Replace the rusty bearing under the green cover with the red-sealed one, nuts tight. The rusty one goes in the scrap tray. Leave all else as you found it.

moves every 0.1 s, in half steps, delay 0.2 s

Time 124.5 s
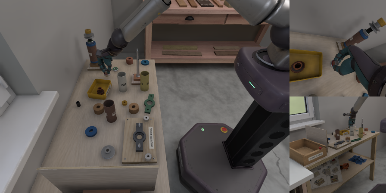C544 R450629430500600500421500561013t515532624i524560626m506560625r490541557l479541552e537516400

R546404406500482500500t501513496r499501499
R554420390500482500500e548410437
R560440379500482500500e543420421
R563454374500482500500e541430414
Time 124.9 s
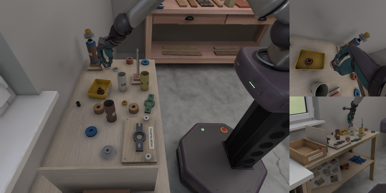C544 R456613417499600500415500553013t515532624i524559625m506560625r490542556l478541551e545500395

R565468372500482500500e538442408
R566478369500482500500e537452402
R566486369500482498500e535460396
R568492367498482498500e536468392
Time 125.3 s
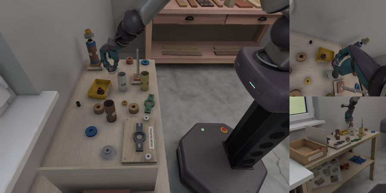C544 R466607397499600500410499544013t515532624i524559625m506560625r490542556l478541551e551490380

R566498369498482498500e539478385
R568502369500482500500e541486377
R568508369500484500500e545498366
R566512369500482500500
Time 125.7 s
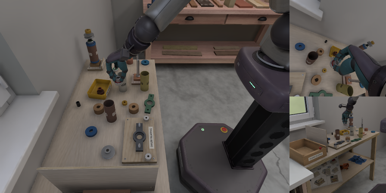C544 R476606376500600500406500535013t515532624i524559625m506560625r490542556l478541551e558485361

R566522369500482500500
R565532372500482500500
R564548378500482500500e562564338
R559562385500482500500e561584344
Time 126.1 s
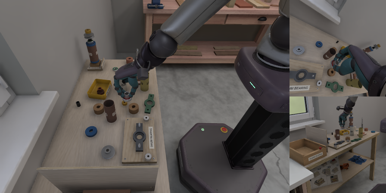C544 R486610356500600500403500526013t515532624i524559625m506560625r490542556l478541551e566488336

R549578406500482500500e551604354
R536588429500484500500e538620369
R521584457500488500500e522616399
R512568479498492500500e510594432
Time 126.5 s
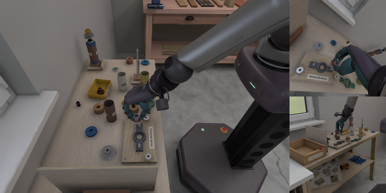C544 R495621339500600500401500517013t515532624i524559625m506560625r490542556l478541551e574503313

R507544492e504564460
R504524499e500534482
R502510500500498502500e500516492
Re500506498
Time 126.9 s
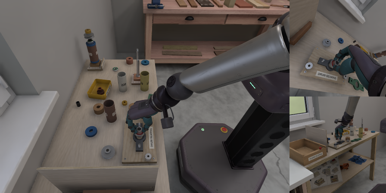C544 R496630336500600499401500513013t515532624i524559625m506560625r490542556l478541551e576515304

hold
R502500502500500500500
hold
hold
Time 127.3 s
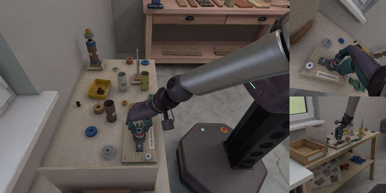C544 R496631336500600500401500513013t515532624i524559625m506560625r490542556l478541551e576516303

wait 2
R501498504
R501502504
R501506504
R503508503
R502510502
R502510502
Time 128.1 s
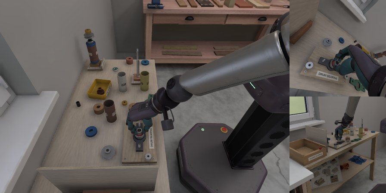C544 R496632337500600500401500513013t515532624i524559625m506560625r490542556l478541551e575517303

R502510502
R502508502
R502508502
R500508500
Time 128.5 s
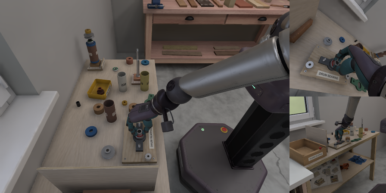C544 R496634337500600500401500513013t515532624i524559625m506560625r490542556l478541551e575520302

R502508502
hold
hold
hold
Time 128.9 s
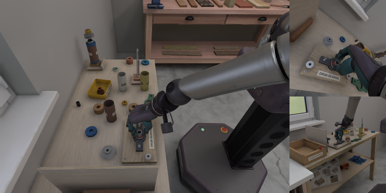C544 R496635337500600500401500513013t515532624i524559625m506560625r490542556l478541551e575521301

R500502502t502517495i498490497m500492497r500501499
R500504502t502518494i497489496m500491496
R502508502t503519494
R502512502
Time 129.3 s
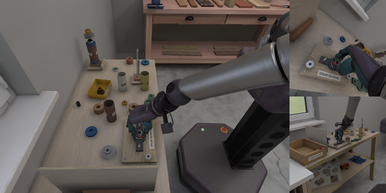C544 R496635337500600500401500513012t515532624i524559625m506560625r490543556l478541551e575522301

R502516502
R502518502
R502520502
R502522502
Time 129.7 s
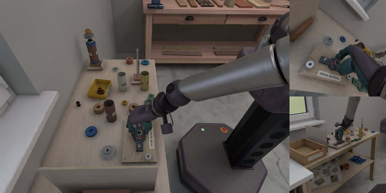C544 R496636337499600500401499513012t515532624i523559625m506559624r490543556l478541551e575523301

hold
R504522501
hold
hold
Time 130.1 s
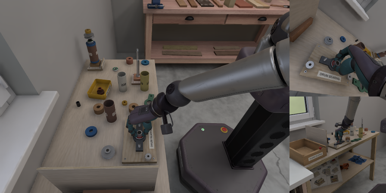C544 R495636337499600499401499513012t515531624i523558624m506558624r490543556l478541551e575524300

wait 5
R504514501t501511497i500495499m500496499
R504504501t500501500i500499500m500499500
R504496501t500498500i500502500m500502500
R504488501t500496500i500504500m500504500
R505472503t500490499i500512500m500511500r500499502l500499502
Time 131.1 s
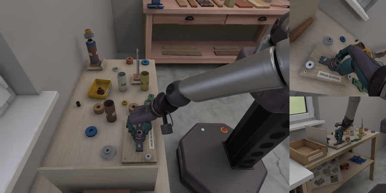C544 R495636337499600500401499513014t514529624i523558625m506559624r490543556l478541551e575523301

R504454507500502500500t501479500i501527500m500524501r500497503l501497503
R507442525500504500500t501482500i500524500m500523501r500498506l500498505
R512440548500508500500i500514500m501514501r500499504l500499503
R520452584500512500500t500497500i500503500l500500502e490456529
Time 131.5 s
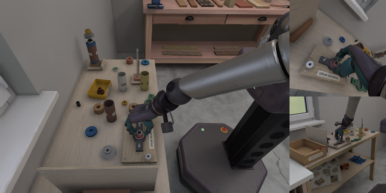C544 R496632337500600500401500513048t515515624i524578625m506577625r490541558l479539553e576517303

R526468611500514500500r500500502l501500502e478482521
R532484630500516500500r500500502e464508516
R534496640500516500500r500500502
R535504644500516500500r500500502l500500502
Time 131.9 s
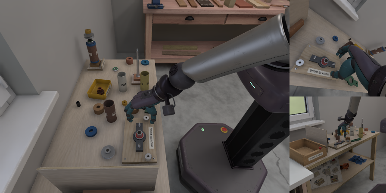C544 R499625349500600500402500519062t515508624i524586625m507586625r490540562l478539557e573512307

R534512642500516500500r500500502
R531524628500516500500r500500502
R525536609500514500500
R518542576500512500500
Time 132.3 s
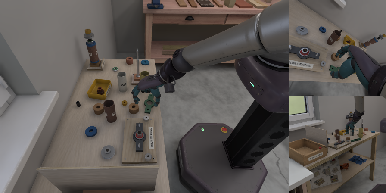C544 R504626372500600500404500528062t515508624i524586625m507586625r490540565l478539559e564519309

R512540547
R507528523
hold
hold
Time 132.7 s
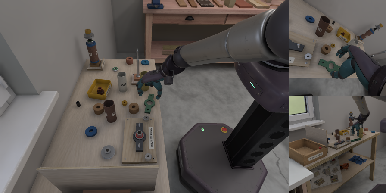C544 R506632384500600500406500534062t515508624i524586625m507586625r490540566l478539559e556528311

hold
hold
R502510502
R502524502
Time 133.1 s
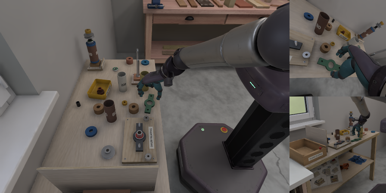C544 R507633384500600500406500534062t515508624i524586625m507586625r490540566l478539559e556529311

R504540501e491542496
R502550502e487552499
R502550502e489550496
R502542500e493542495
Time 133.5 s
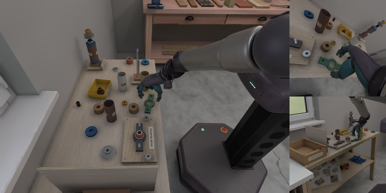C544 R507638384500600500406500534062t515508624i524586625m507586625r490540566l478539559e555535310

R502526500
hold
hold
hold
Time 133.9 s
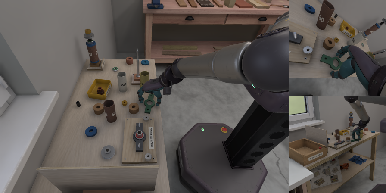C544 R507643384500600500406500534062t515508624i524586625m507586625r490540566l478539559e554540310

hold
Rt500505500i500494500m500495500
R500500502
Ri500495500m500495500
Rt500504500i500495500m500495500
Rt500504500i500495500m500495500
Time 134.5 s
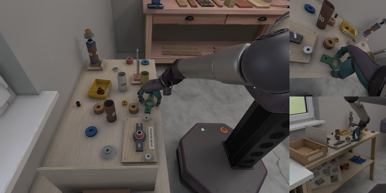C544 R507644384500600500406500534054t515512624i524581625m507582625r490540566l478539559e554540310

Rt500504500i500495500m500495500
Rt500499500i500501500m500495500
Rt500500499i499500500m500499500
Rt500509499i499496500m500497499r500500499
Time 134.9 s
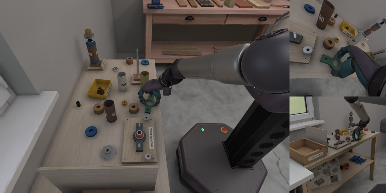C544 R507644384500600500406500534048t515514624i523577625m507577626r490540566l478539559e554540310

Rt501518497i499492499m499493498r500500497l501501498
Rt502523496i500489498m499490497
Rr500500497l501501497
R502494502t501522496i499488498m500489497r500500497
R502484502l500500498
R502464502r500500497l500500498
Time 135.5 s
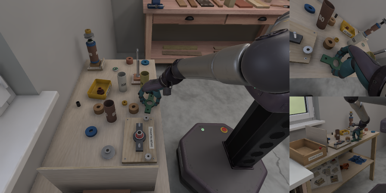C544 R507644384500600500406500534044t515517624i524576625m506576625r490540562l479540556e554540310

R500442500
R498426490500498500500r500501497l500501498
R494422471500494500500
R488428441500490500500r500501498l500501498
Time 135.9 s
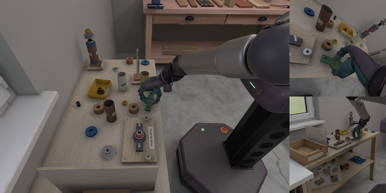C544 R507637384500600500406500534044t515517624i524575625m506576625r490541559l479540554e555533310

R480440408500486500500
R475454383500484500500e576420484
R472468367500484500500r499501499l500501499e575430486
R468478360498484500500e565440490
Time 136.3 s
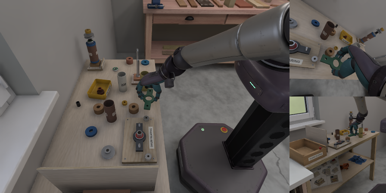C544 R504627372500600500404500528044t515517624i524575625m506576625r490541557l478541552e565519308

R468484360498484500500e554450497
R469496365498484500500e540468498
R474510379500484502500e527488492
R480522406500486502500e514510487
